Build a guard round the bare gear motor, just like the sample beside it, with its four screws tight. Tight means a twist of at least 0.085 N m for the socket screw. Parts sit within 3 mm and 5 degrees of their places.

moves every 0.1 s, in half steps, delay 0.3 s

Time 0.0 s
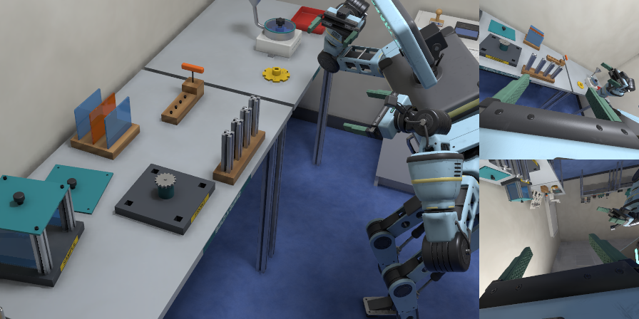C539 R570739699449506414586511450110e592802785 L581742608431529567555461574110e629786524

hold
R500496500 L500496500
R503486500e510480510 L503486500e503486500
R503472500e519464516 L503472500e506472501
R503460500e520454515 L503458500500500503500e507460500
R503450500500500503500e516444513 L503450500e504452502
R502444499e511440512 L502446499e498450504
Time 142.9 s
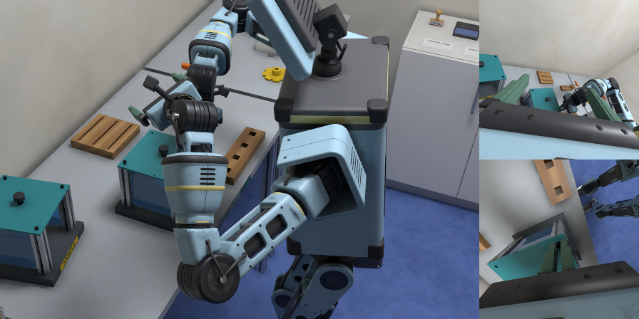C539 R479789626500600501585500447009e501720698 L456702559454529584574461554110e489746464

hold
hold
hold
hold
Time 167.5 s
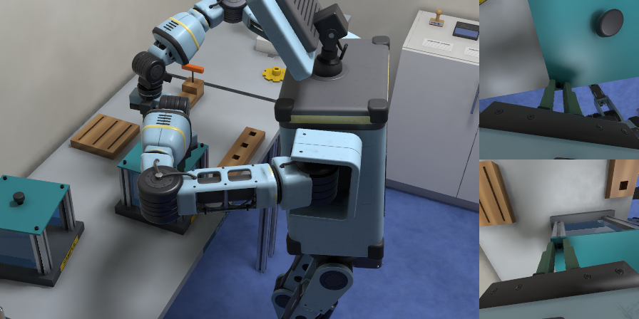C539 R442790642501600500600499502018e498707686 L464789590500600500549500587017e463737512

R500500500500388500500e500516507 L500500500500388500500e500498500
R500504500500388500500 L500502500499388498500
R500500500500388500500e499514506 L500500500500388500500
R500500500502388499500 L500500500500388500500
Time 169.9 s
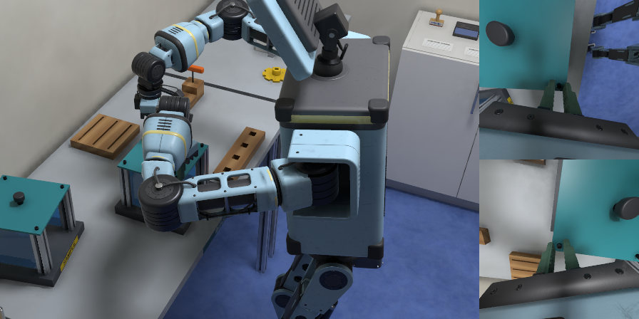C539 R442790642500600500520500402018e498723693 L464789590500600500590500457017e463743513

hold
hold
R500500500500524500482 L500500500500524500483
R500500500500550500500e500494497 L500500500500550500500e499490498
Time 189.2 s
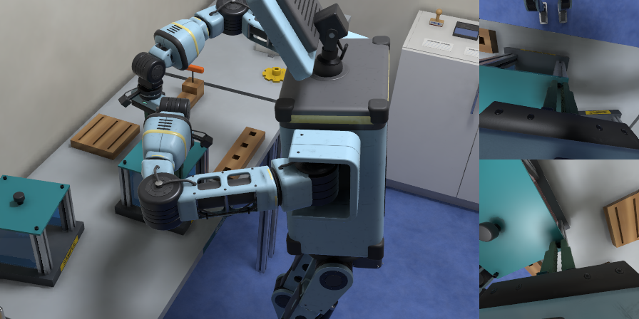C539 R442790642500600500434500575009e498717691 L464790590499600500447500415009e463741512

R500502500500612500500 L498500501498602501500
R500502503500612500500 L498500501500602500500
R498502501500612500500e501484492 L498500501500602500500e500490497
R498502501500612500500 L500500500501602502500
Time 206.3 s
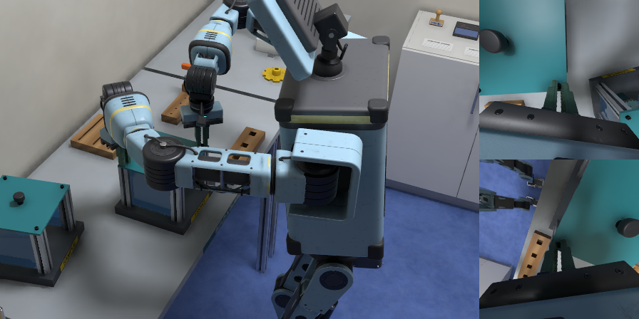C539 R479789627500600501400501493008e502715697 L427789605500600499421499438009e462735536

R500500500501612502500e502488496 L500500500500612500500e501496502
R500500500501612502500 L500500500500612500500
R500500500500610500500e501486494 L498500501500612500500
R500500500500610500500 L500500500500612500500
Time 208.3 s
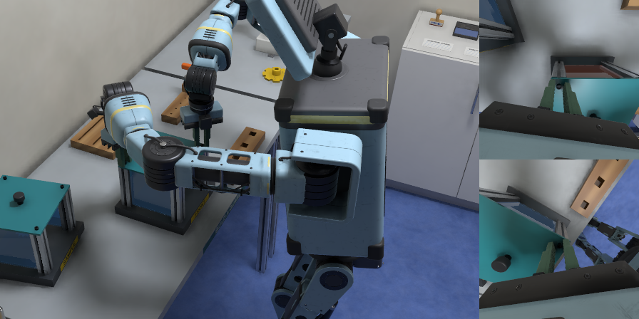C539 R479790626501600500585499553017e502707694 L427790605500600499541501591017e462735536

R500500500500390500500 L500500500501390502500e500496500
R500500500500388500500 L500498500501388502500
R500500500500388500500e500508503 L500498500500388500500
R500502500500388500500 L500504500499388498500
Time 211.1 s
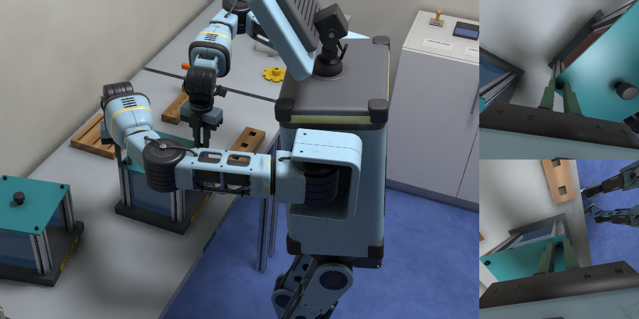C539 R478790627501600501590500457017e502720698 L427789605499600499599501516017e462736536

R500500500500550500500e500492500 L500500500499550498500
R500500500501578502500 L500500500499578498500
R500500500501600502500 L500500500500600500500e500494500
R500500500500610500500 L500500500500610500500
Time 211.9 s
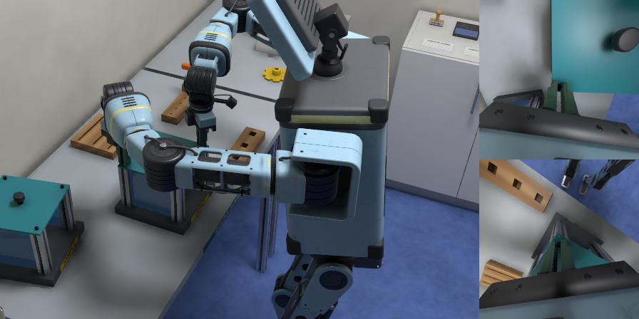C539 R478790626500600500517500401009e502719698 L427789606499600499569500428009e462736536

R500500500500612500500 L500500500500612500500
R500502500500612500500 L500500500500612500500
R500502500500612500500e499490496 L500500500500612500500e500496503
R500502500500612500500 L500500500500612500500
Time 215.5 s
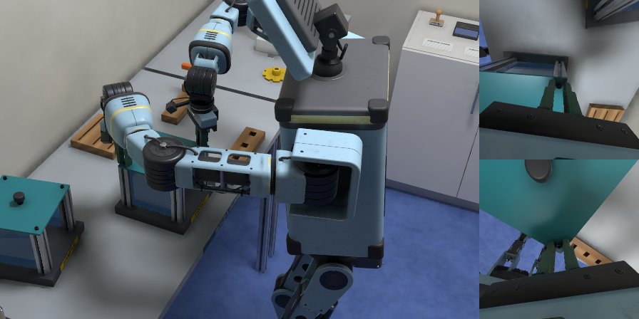C539 R478790626500600500440500580017e502713696 L427790606500600499406500533017e462735537

R500500500500388500500 L500500500500388500500
R500502500502388499500 L500500500500388500500
R500502500500388500500e500506500 L500500500500388500500
R500500500500390500500 L500500500501390502500
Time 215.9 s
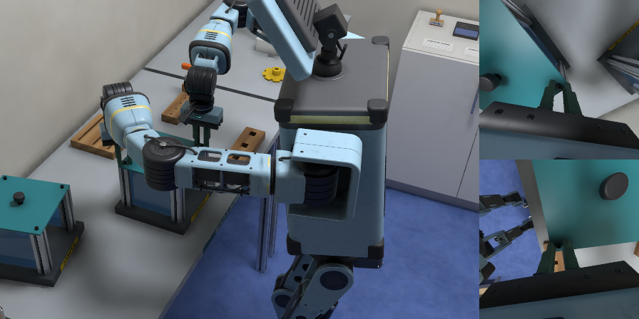C539 R478790626500600500400500499017e502715697 L427790605500600499418499443017e462735536

R500498500500388500500 L500500500501388502500e500496500
R500502500500388500500 L500504500500388500500
R500500500500388500500 L498500501500388500500
R500500500500390500500e498504501 L500500500500390500500
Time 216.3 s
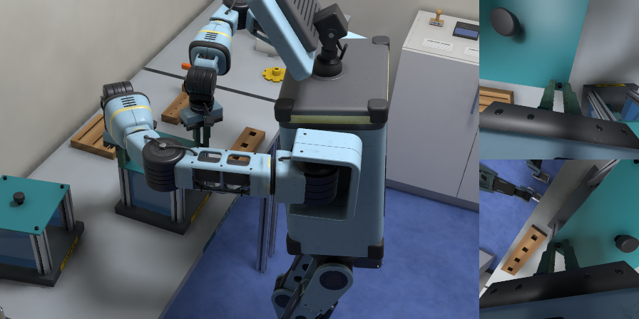C539 R478790626500600501426501433017e502717697 L427790605499600500476499403017e462735536

R500500500500388500500 L500500500500388500500e499498498
R502500499500388500500 L502500499500388500500
R500500500500388500500 L500500500500388500500
R500500500500388500500e500506500 L500502500500388500500e502500499
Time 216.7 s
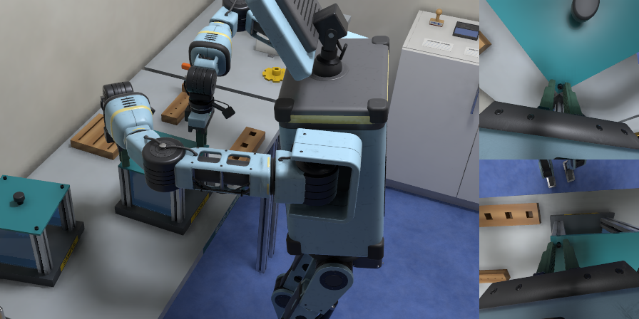C539 R478790627500600501500501400017e501718698 L427790606500600499556500417017e462736537

R500500500500392500500 L500502500500392500500
R500500500500410500500 L500500500501410502500
R500502500500436500500 L500502500500436500500
R500500500500466500500 L500500500500466500500
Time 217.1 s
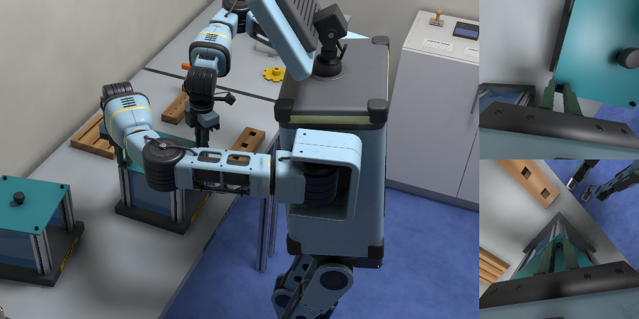C539 R478790626500600501573500432017e502720698 L427790606500600499599500484017e462736537

R500500500
L500500500500498500500
R500500500500500500500
hold
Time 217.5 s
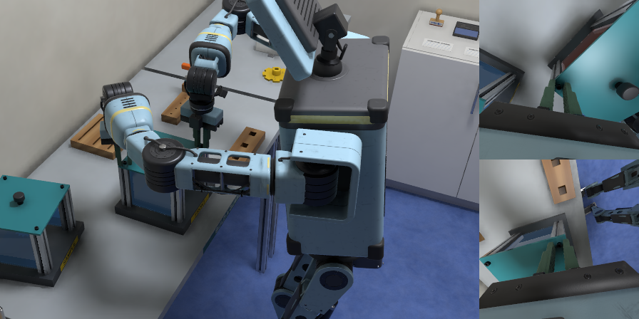C539 R478790626500600501590500457017e502721698 L427790606500600499599500515017e462736537

R500500500500504500483 L500500500500504500483
R500500500500524500500e500492497 L500500500500524500500
R500500500500548500500 L500500500500548500500
R500500500500576500500 L500500500500578500500
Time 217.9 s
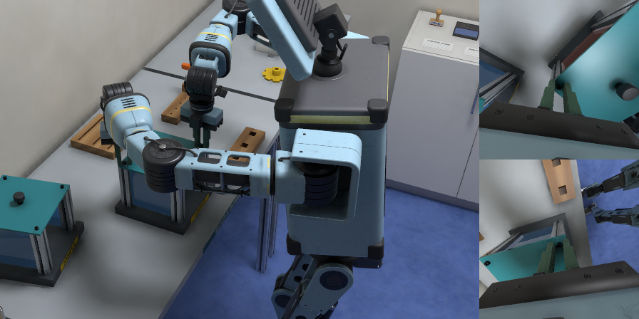C539 R478790626500600501589500454017e502721698 L427790606500600499599500512009e462736537

R500502500500600500500e499494498 L500500500500600500500e499494498
R500500500500608500500 L500500500500608500500
R500500500500610500500 L500500500500612500500
R500500500500612500500e500490497 L500500500500614500500
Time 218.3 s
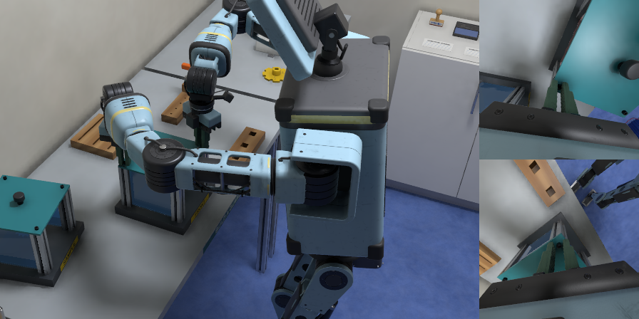C539 R478790627500600501555500416010e502720698 L427790606500600500592500462009e462736536

R500500500500612500500 L500500500500612500500
R500500500500612500500 L499500498500610500500e501494502
R500500500500612500500 L498500501500612500500
R500500500500612500500e499490496 L498500501498612501500
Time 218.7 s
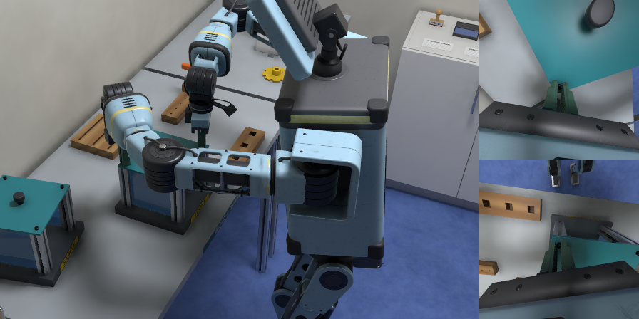C539 R479790627500600500476501403009e502718698 L427790606500600500534500406009e462736536

R500500500500612500500 L500500500500612500500
R499500498500612500500 L500500500500614500500e499496498
R499500498500610500500 L500502500500612500500
R500500500500612500500e499488496 L500502500500612500500
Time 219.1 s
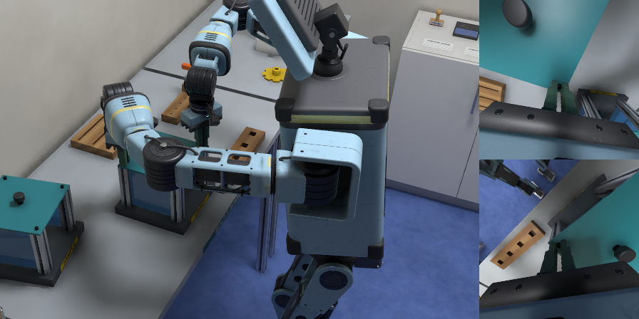C539 R479790627500600500412500453009e502716697 L427790605500600500454499411009e462736536

R500500500500612500500 L500502500500612500500
R500500500500610500500 L500502500500612500500e501496504
R499500498500612500500 L498502501498612501500
R500500500500612500500e499488496 L500502503498612501500
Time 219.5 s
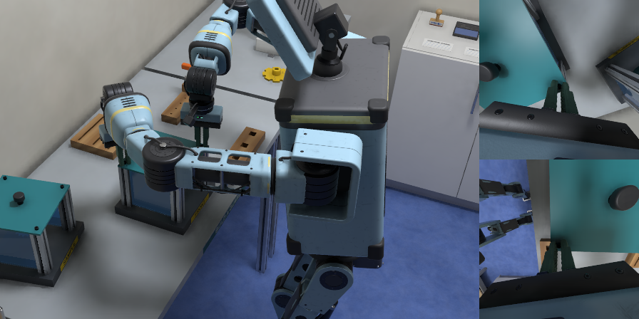C539 R479790626500600501409500542009e502715697 L427790605500600500401500485009e462736536

R500500500500612500500 L500502500499612498500
R500500500500612500500 L500502500500612500500e500498500
R497500500500612500500 L500502500500612500500
R498500501500612500500e501486494 L500502500500612500500
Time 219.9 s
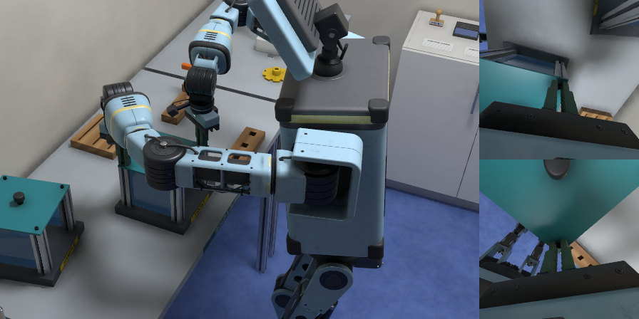C539 R479790626500600501471500596009e502713696 L427790605500600499423500563009e462735537

R500500500500612500500 L500502500500612500500
R500500500501610502500 L500502500500612500500e500498500
R498500501501612502500 L500502500500612500500
R498500501500612500500e501486494 L500502500500612500500
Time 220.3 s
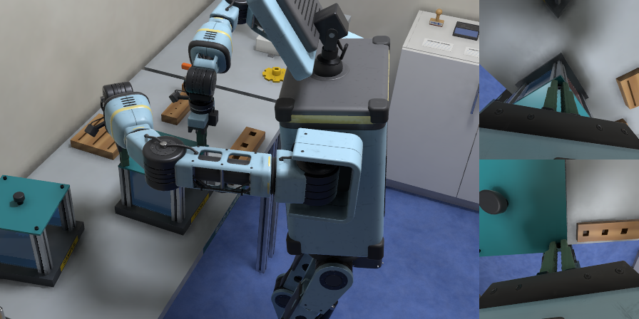C539 R479790626501600500542499591009e502710695 L427790605499600500484500599009e462735536

R500500500500608500500 L500502500500608500500
R500500500500588500500 L500502500500590500500
R498500501500560500514 L500502500500562500514e501494502
R498500501500514500508 L500502500500512500509
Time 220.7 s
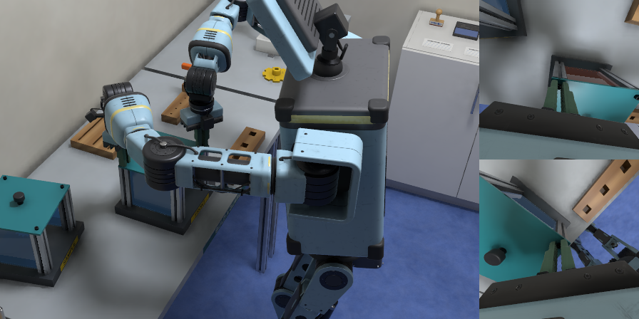C539 R479790626501600501595499531009e502708694 L427790606500600500561500579009e462735536

R500500500500468500500 L500502500498464501500
R500500500500430500500e498506501 L499502498500424500500
R500500500500406500500 L499502498500398500500
R500500500500396500500 L497502500500388500500
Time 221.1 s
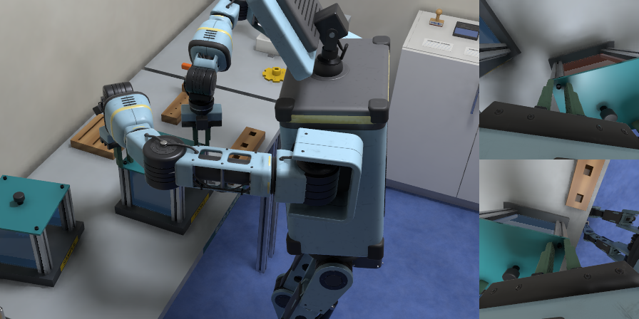C539 R479790626501600500598499518017e502708694 L427790606500600499572501570018e462734537

R500500500500398500500e498510504 L498502501500388500500e501498502
R500500500500396500500 L500502500500386500500
R500500500500396500500 L500502500498386501500
R500502500499396498500e500510503 L500502500500386500500e500500500
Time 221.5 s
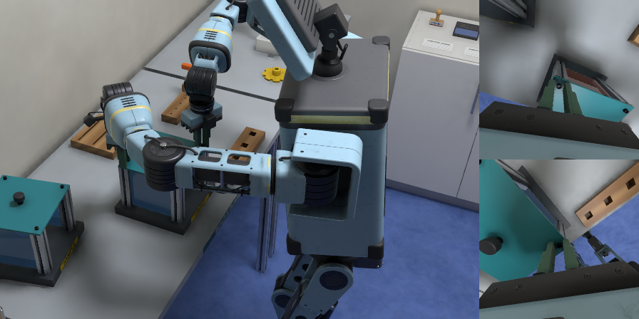C539 R479790626500600501562499579017e502710695 L427790606500600500501500600018e462735536

R498500501500396500500 L498502501500388500500
R497500500500396500500 L499502498500386500500
R500500500500396500500 L500502500500388500500
R500500500500398500500e498506501 L499502498500388500500e500498500
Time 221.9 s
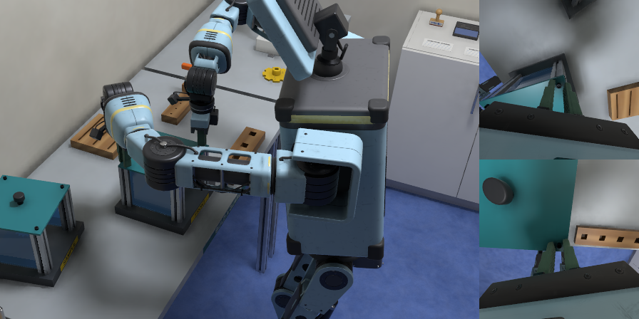C539 R479790627500600500489500599017e502712696 L427790605500600499426500567018e462735537

R500500500500398500500 L500502500500388500500
R500500500500396500500 L500502500500388500500
R500502500500396500500e498506501 L500502500500388500500e498500501
R500500500500396500500 L498502501498386501500
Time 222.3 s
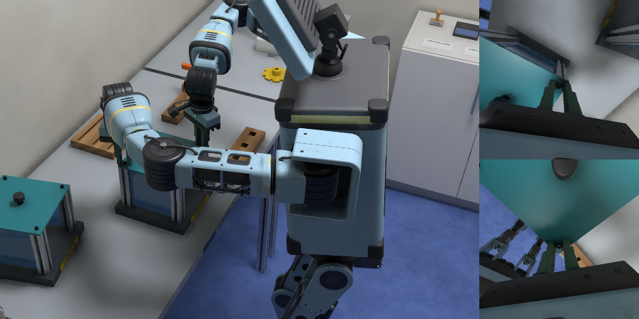C539 R479790626500600500417500556017e502714696 L427790605500600500402500480018e462735536

R500500500500396500500 L500502500500390500500
R498500501500396500500 L500502500500410500500
R498500501500400500500e499504498 L498502501500440500483
R500500500500418500500 L498502501500488500500
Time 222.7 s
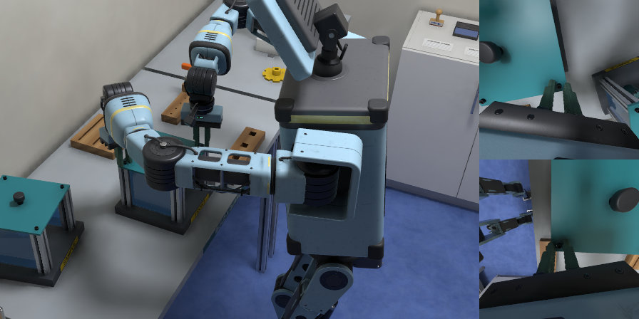C539 R479790626500600500400500491017e502716697 L427790605500600499440499420018e462736537

R499500498500444500483 L499502498500536500500e500494500
R500502500500490500500 L500502500500576500500
R500500500500534500500 L500502500500602500500
R500502500500570500500 L500502500500612500500
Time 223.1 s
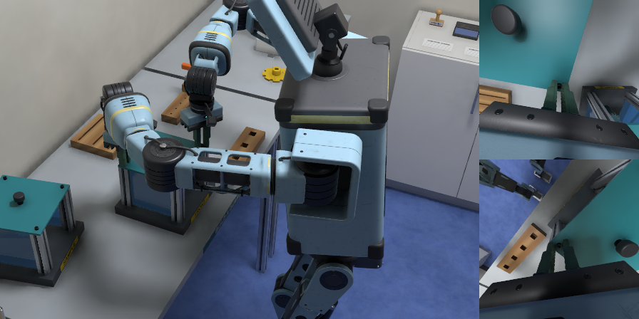C539 R478790626500600500423501436010e502717697 L427790605500600499445499417009e462735537

R500502500500592500500e499490496 L500502500500614500500e500496500
R500502500500602500500 L500502500500614500500
R500502500500604500500 L500502500500614500500
R500500500500604500500e499490496 L500502500500612500500
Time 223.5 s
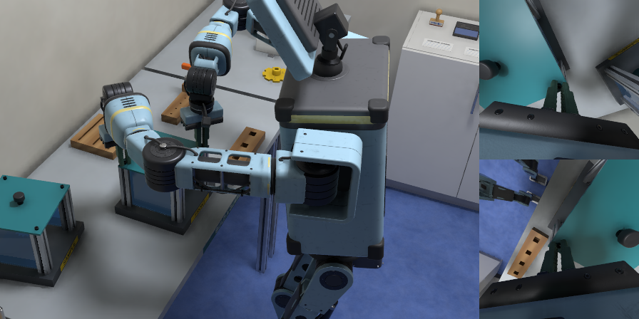C539 R479790626500600500403500476008e502716697 L427790605500600500404500473009e462735536

R500500500500604500500 L500502500500612500500
R500500500500604500500 L500502500500612500500e498494501
R500500500500604500500 L498502501500612500500
R500500500500604500500e499488496 L498502501500614500500
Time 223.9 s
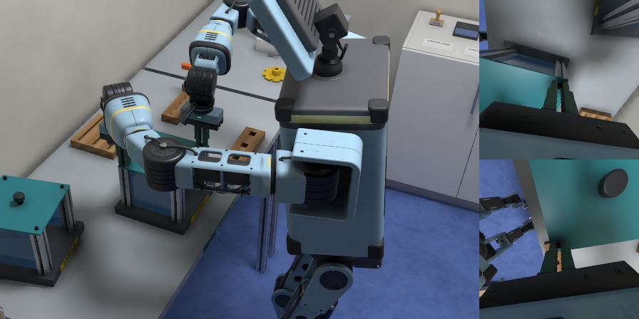C539 R479790626500600501414500551008e502714696 L427790605500600500416500554009e462736536

R500500500500602500500 L500504500500614500500
R499500498500604500500 L500504500500612500500
R499500498500604500500e502488496 L501504502500612500500e501496502
R500500500500604500500 L501504502500614500500
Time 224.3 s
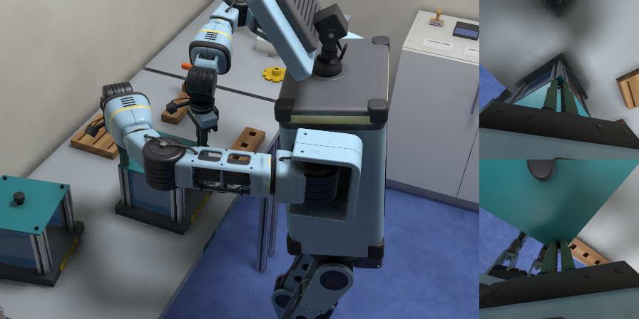C539 R479790627500600501473499596008e502712696 L427790605500600500484500599009e462735536

R498500501498604501500e502486496 L501504502500610500500
R498500501498604501500 L501504502500590500500
R500500500500604500500 L501504502500566500500
R500500500500604500500e501488494 L501504502500536500500
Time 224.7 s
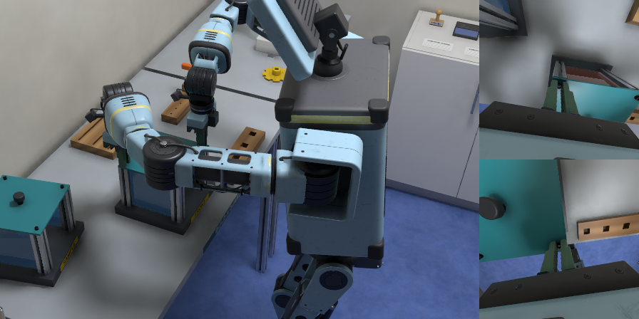C539 R479790626500600501557499582008e502710695 L427790605499600500568501574009e462735536

R500500500500600500500
R500500500500582500500 L501504502500502500500
R499500498500560500500
R499500498500532500500
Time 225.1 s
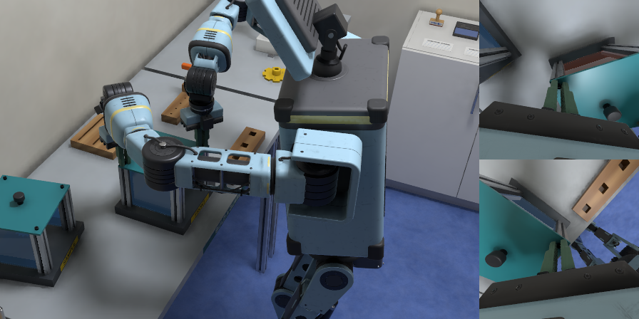C539 R479790627501600501595499530008e502708694 L427790605499600499582501557009e462735536

R498500501500512500500
hold
hold
L500500500
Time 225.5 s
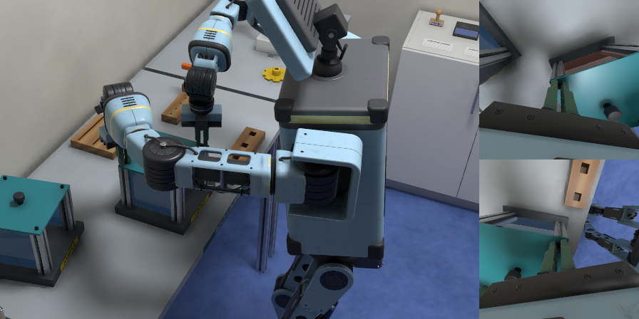C539 R479790626501600501600499502008e502707694 L427790605499600499582501557009e462735536

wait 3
R500500500500500500514 L500500500500500500515
R500500500500500500510 L500500500500500500514
hold
hold
R500496500 L500498500
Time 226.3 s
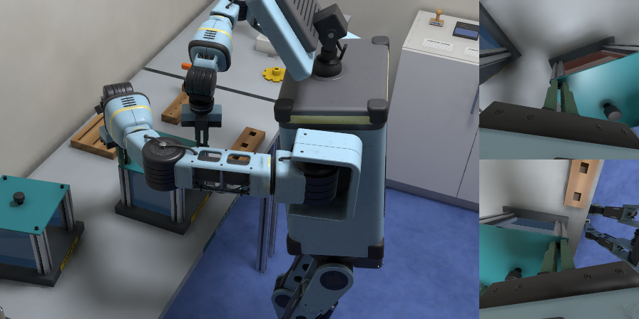C539 R479790626501600501600499502015e502707694 L427790605499600499583501556017e462735536

R500484500 L498492501
R498468501 L500480500
R499446506500498500500 L503466493501498502500
R498436518500494500500 L505456479502492503500
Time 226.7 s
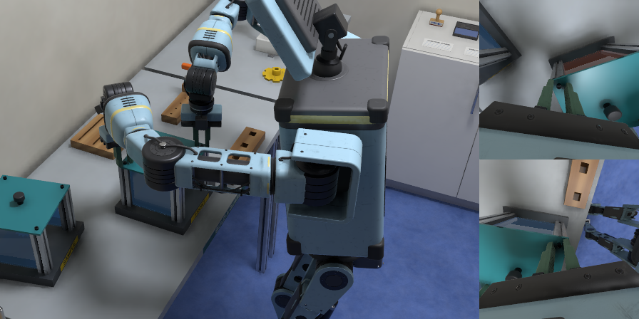C539 R479789626501600501600499502018e503707694 L427789605499600499583501556023e462735536

R497448541500490500500 L510456459503484505500
R495472565500484500527 L515462441505478507538
R495496587500478500500e553512561 L519470426507474510500
R494510602500474500500e561518565 L522476416508470511500
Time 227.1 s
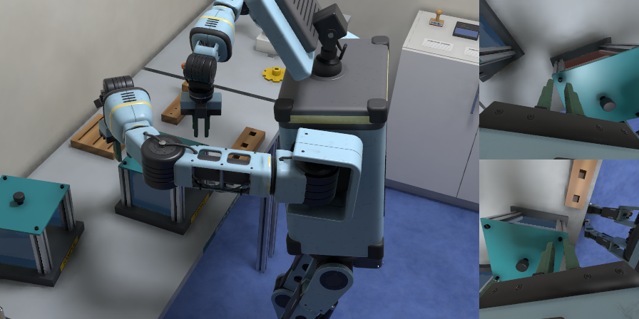C539 R478778629500600501600500505018e508702699 L428782602497600501580502560023e462731529

R493514608502472499500e562528564 L523476411510466510500
R493514608502472499500e560534558 L523478411509466509500
R491516609500472500500e563532551 L521478409507468510500e530486400
R491518609500472500500 L521480409507468510500
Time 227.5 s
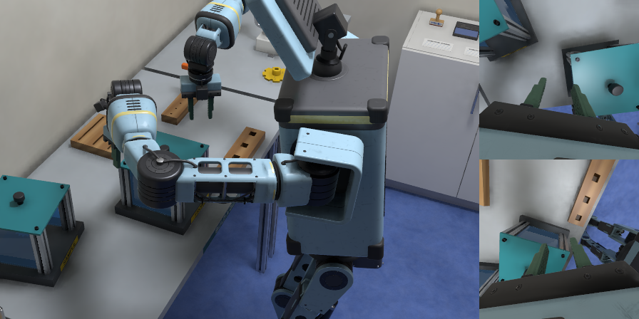C539 R476778652500600500597500524045e520707712 L432775583487599505563504577061e464729507

R493514608501472502500 L521476409508466511500
R493516608503474500500 L521478412507468510500
R493516608502474499500 L518480418506472508500
R492516606500472500500e540518518 L515484435506476508500
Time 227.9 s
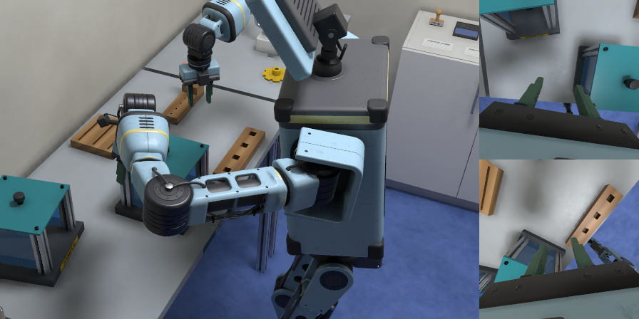C539 R474781675500600500590500544045e534714723 L437770564477597507542503591061e471727486

R491516609500472500500 L510490456503482505500
R491514609501472502500 L506494474501490502500
R491516609503472500500
R493516608503472500500 L500500497500500500500
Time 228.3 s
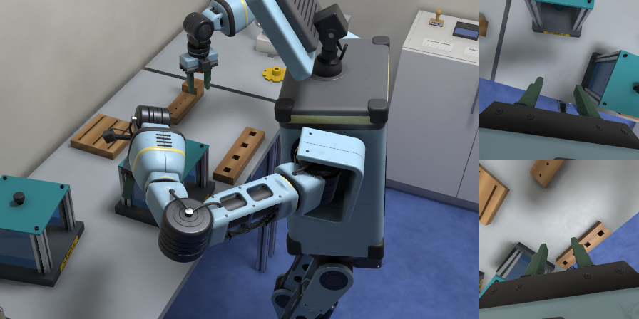C539 R473784695500600499581500559045e543719727 L441766551470595507526501596061e480727473

R492514606500472500500e507508503
R493514608500472500500e500504500
R492514606501472502500e492506499
R492518606502472499500e485510496
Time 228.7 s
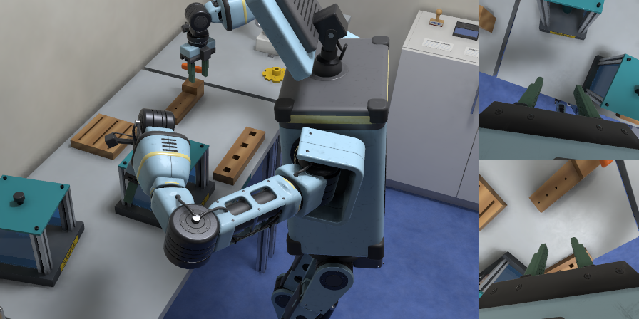C539 R471787719500600500567500574045e547722729 L441766548470595507524501597061e481727471

R492518606502472499500e471510494
R492520596503474500500e467512491
R494524578501480502500e466514490
R495528555501486502500
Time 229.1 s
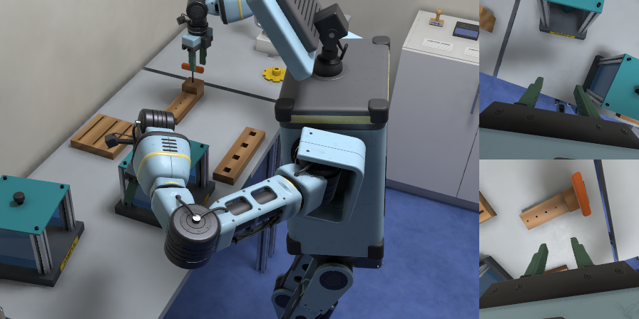C539 R469791742500600499550501586045e543724728 L441766548470595507524501597061e481727472

R496528530502492499500
R497518510
R500508503
hold
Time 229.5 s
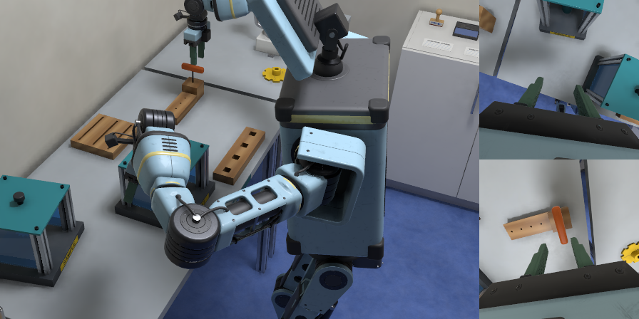C539 R468797757500600499538501592045e537727726 L441766548470595507524501597061e481727472

R500500500
hold
R499502498
R499506498
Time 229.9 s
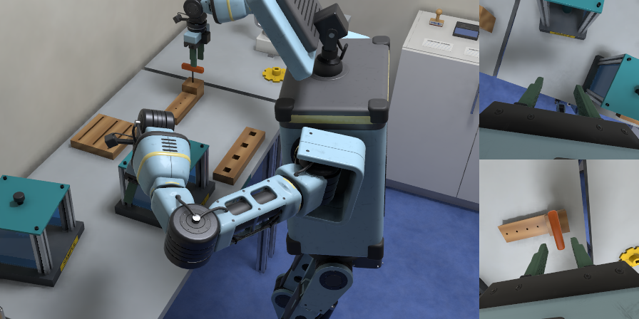C539 R468798757500600499538500592045e536728726 L441766548470595507524501597061e481726472

R500516500
R500528500
R500536500
R500544500
R500546500
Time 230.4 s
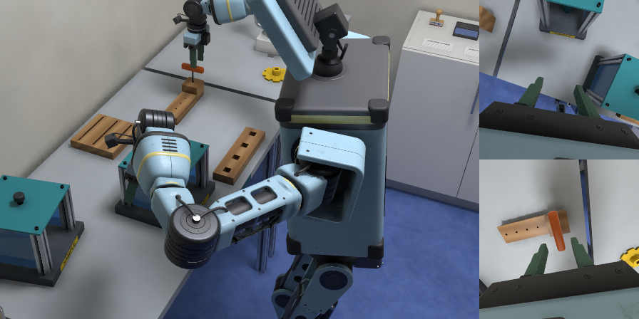C539 R468800757500600500538500592045e536729726 L441766548470595507524501597061e481727472

R500544500
R500536500
R500524500
R500514500
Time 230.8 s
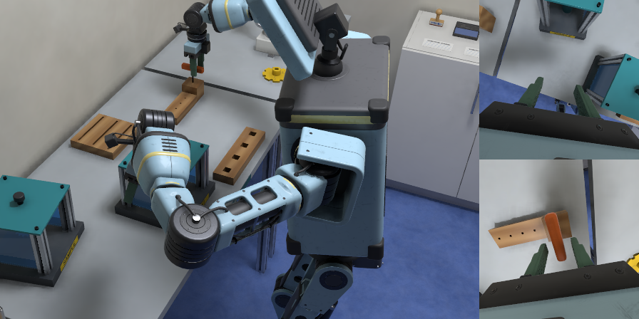C539 R468809757500600499538500592045e534734725 L441766548470595507524501597061e481727472

hold
hold
R500500500500498500460
R500500500500500500460
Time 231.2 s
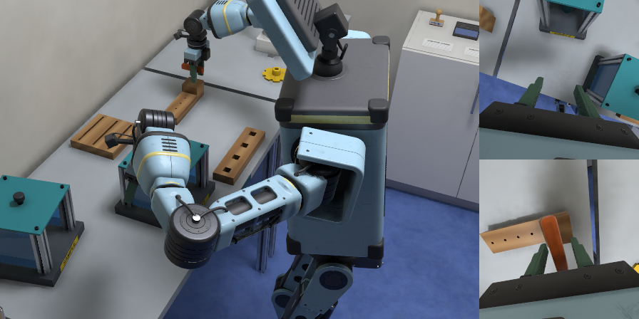C539 R468814757500600499538500592045e533735725 L441766548470595507524501597061e481727472

R500500500500500500460
R500498500500500500470
hold
hold
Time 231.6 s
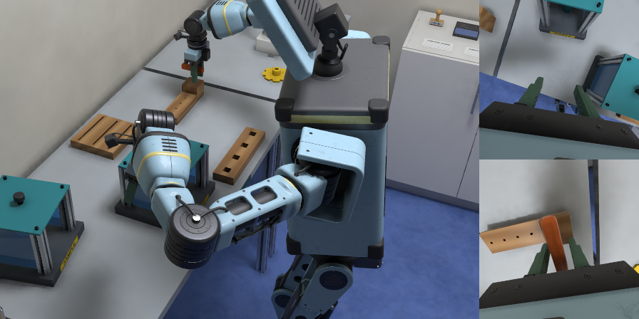C539 R468814757500600499538500593023e533735725 L441766548470595507524501597061e481727472

hold
hold
R500488500
R500472500
R500446500e512470506
